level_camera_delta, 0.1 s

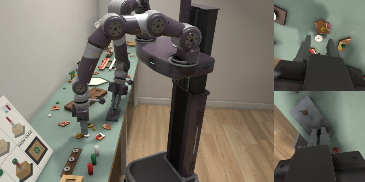R -111 637 1055, -19 94 -28, -84 -1 54, 10. L -231 635 848, 0 100 0, -19 0 98, 41. Base. Camera 678, 0 46 89, 100 -1 0

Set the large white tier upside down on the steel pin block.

R500501500500500500496 L500505499 B500500500
